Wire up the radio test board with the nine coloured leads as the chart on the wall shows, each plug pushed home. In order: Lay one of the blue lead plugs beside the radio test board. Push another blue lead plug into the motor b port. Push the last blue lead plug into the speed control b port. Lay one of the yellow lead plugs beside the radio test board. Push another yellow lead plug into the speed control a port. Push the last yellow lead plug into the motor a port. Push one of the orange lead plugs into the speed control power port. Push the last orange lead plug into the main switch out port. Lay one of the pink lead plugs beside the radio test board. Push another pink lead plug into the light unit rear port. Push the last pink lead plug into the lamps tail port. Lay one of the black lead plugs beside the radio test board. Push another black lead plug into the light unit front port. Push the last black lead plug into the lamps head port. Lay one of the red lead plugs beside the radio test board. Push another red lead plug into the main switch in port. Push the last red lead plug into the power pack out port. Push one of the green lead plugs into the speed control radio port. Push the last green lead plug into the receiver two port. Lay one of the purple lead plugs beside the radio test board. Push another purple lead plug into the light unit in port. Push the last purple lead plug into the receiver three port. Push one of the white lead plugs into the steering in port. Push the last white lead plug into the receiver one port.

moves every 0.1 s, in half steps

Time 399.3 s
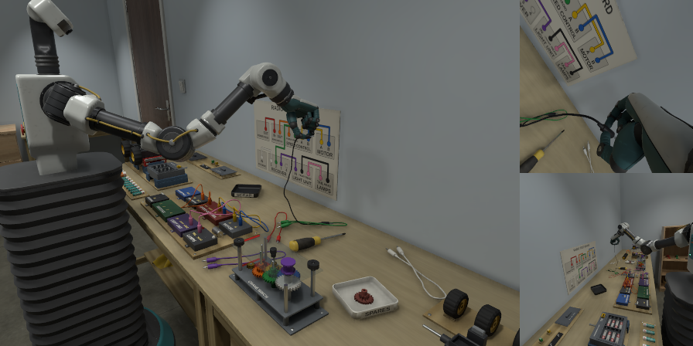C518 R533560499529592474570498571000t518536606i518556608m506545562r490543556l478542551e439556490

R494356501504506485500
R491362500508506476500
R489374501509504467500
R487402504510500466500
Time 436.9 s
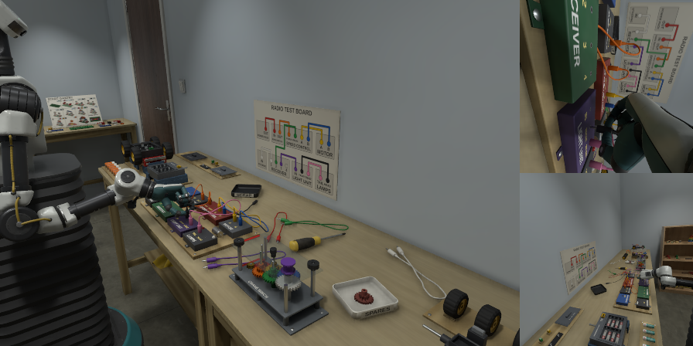C518 R438622508567558453561493579000t515536606i519556608m506545563r490543556l478542551e327607468

hold
R491502504
R488504503499500498500
R488508503498500496500
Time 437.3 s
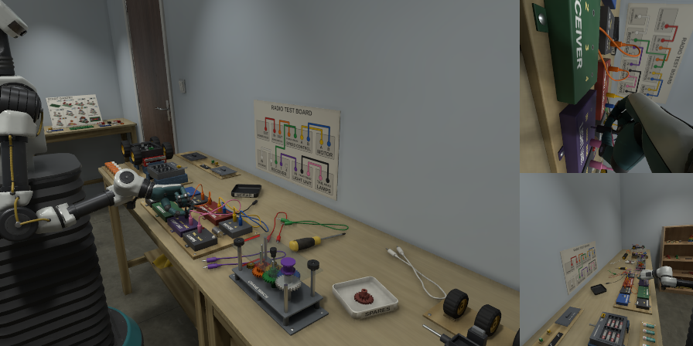C518 R437622508568557453561492579000t516536606i518557608m506545563r490543556l478542551e326607469

R493512503496502495500
R496512502
hold
hold
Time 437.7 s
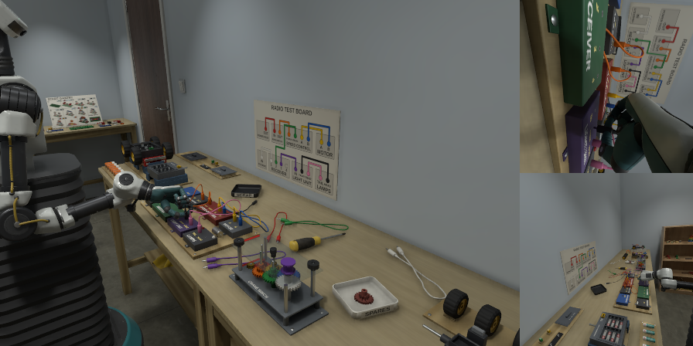C518 R437623508569555452561492579000t515536606i518557608m506545563r490543556l478542551e324608470

R496504502
hold
hold
R497508499
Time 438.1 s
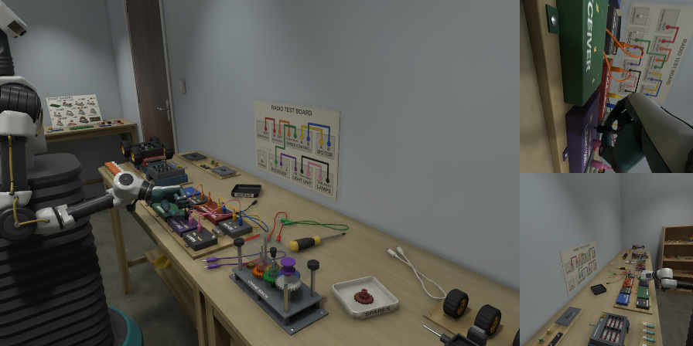C518 R437624508569555452561492579000t515536606i518557608m506545563r490543556l478542551e324608470

R496514497
R496520495
R496522495
R497522495499500503500
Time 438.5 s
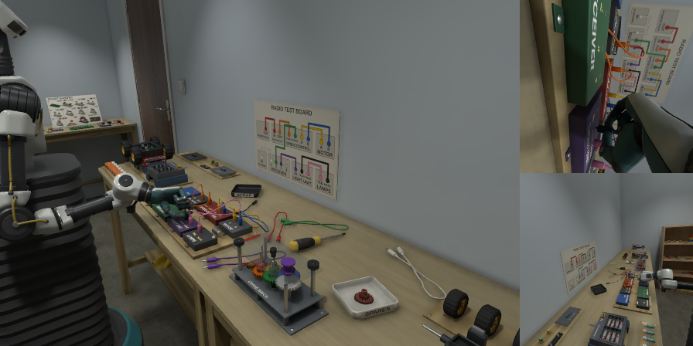C518 R437624508569554452561491579000t515537605i518557608m506545563r490543556l478542551e324607469

hold
R496518497
R496518497
hold
hold
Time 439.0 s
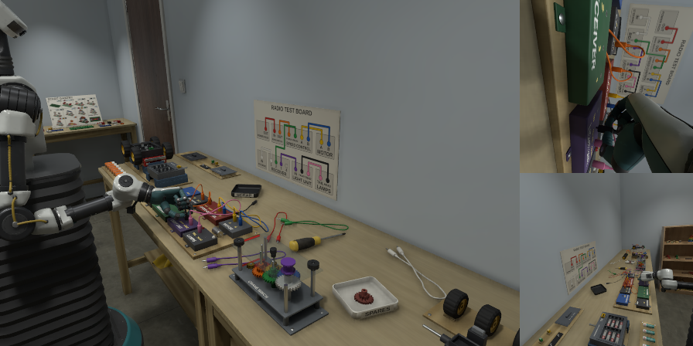C518 R437624508570554453560491579000t515537605i518557608m506545563r490543556l478542551e324607469

R494520496
R494522496
R494524496
R496524495
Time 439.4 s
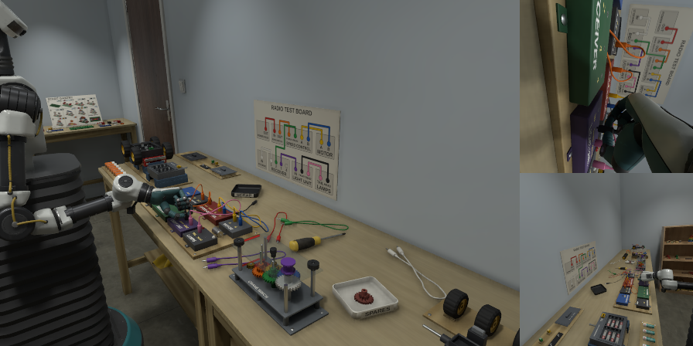C518 R437625508570554453560491579000t514537605i518557609m506545563r490543556l478542551e324607469

hold
hold
hold
hold
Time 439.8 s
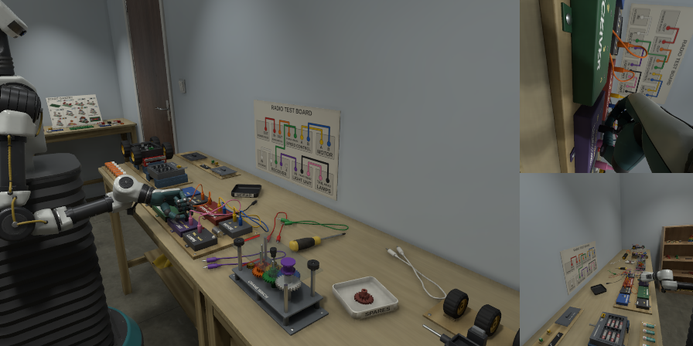C518 R437626508569554453560492579000t514537605i518557609m506545563r490543556l478542551e324607469

hold
R495508498
R494502501
R495496503
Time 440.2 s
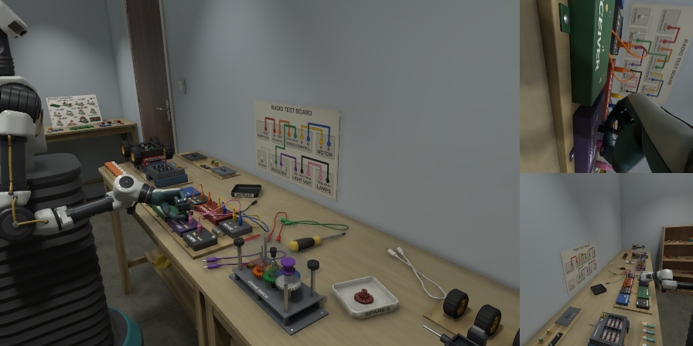C518 R437626508569555452561492579000t514537605i518557609m506545563r490543556l478542551e324607469

R493492503
R493492503
hold
R493498503
R493502503
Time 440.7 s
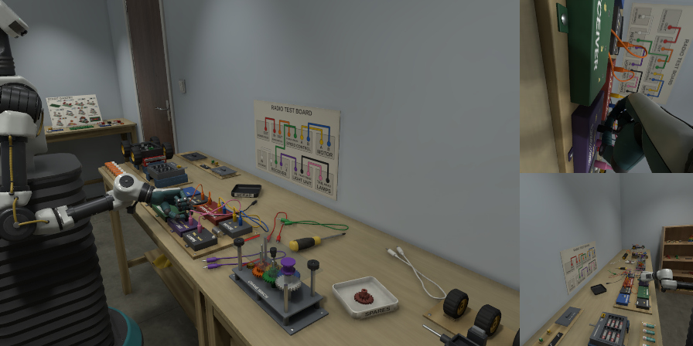C518 R437625508569555452561493579000t515537606i518557609m506545563r490543556l478542551e324608470

hold
R495504503
hold
hold
R494500501t504518489i504482487
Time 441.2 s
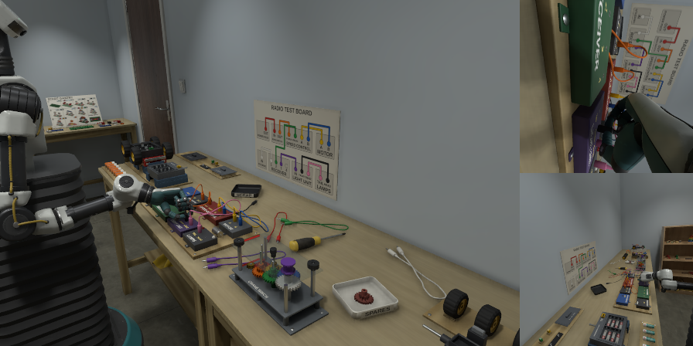C518 R437625508569554452561492579000t515537606i518557609m506545563r490543556l478542551e324608470

Rt501506497i501493497
Rt500499500i500501500
R495498503t501497500i500503500
Rt501495500i500504499
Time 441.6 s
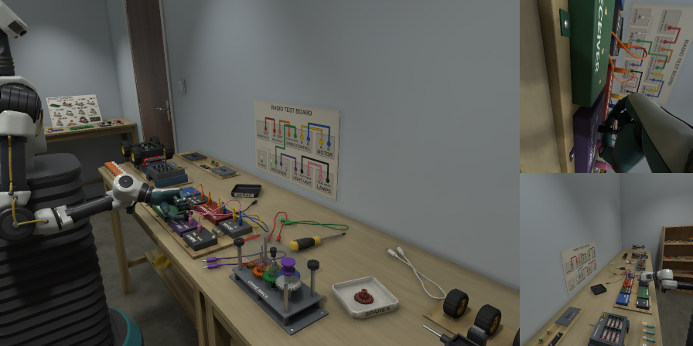C518 R436626508568555452561493579003t515535606i518560609m506545563r490543556l478542551e323608470

Rt501493500i499505498m500499505r500498503l500499504
Rt501496501m500498507r500499503l500499503
R492490506t502499501i500502500m500498508r500498506l501498506
R479476517m500500506r500499504l500499503
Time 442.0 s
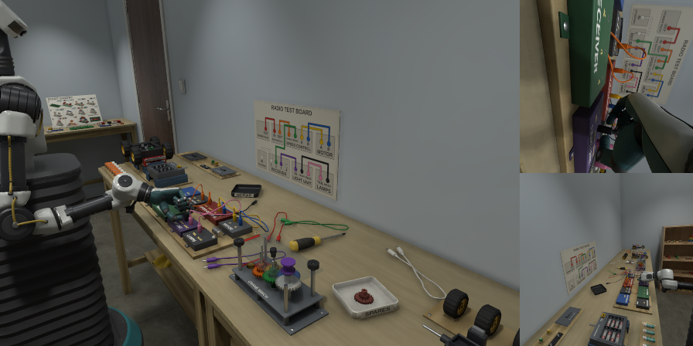C518 R435625508568555452561493579009t517530607i518564608m506543571r490541561l478540556e323608470

R477460522i500499500l500500503
R490448520m500501502r500500502l500500502
R517430516502502499500r500500502
R546404513m500500501r500500502
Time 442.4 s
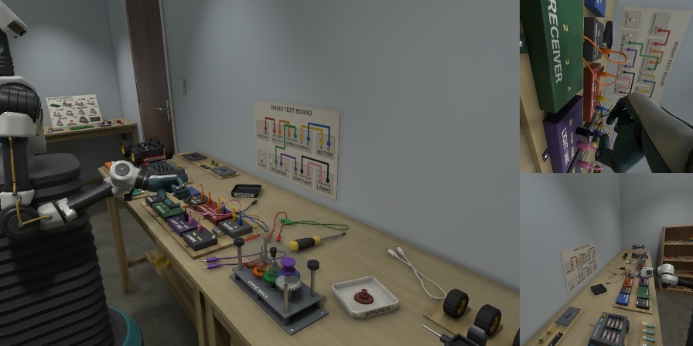C518 R435613512568555452562492578009t517530607i518564608m506544573r490541564l478539558e323609476

R565394511504502500500r500500502l501500501
R571400508507504501500
R574416507519510507500
R585422506537518513500r500499501
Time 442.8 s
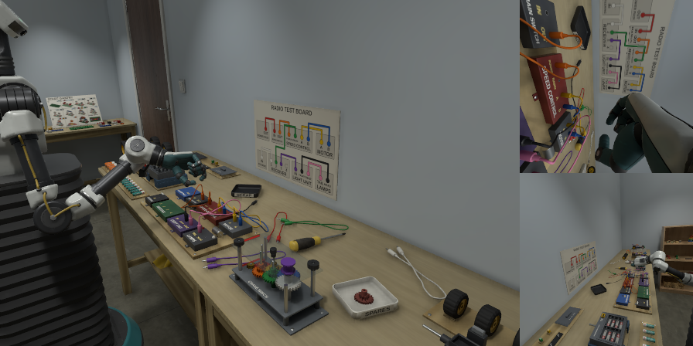C518 R450595513565561454565487575008t518530607i518564608m506544574r490541565l479539559e346607477

R588434507552526517500
R581448503560532520500
R570468502560534520500
R561478502561536517500
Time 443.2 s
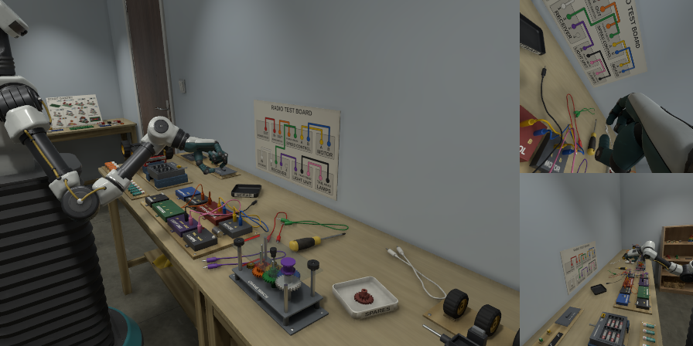C518 R466587515546584472582471549008t518530607i518564608m506544574r490540566l479539559e368598478

R556484502561538517500
R552488502560540518500
R550492498560542518500
R548496499559542516500
